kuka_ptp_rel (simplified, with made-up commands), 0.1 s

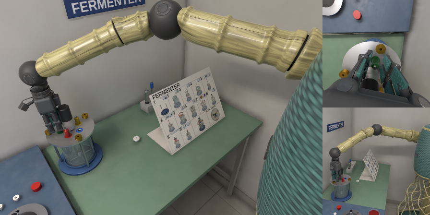R joints 100 -2 52 51 -55 -69 -15, 939 109 222, -1 0 -100, 84 -54 -1, 31. Torso joints 749. Base. Camera 208 408 784, 46 -66 -59, -83 -56 -2

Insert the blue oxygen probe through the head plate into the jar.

PTP_REL {A1 1.01, A2 0.10, A3 0.08, A4 0.32, A5 0.55, A6 -0.64, A7 -0.02}
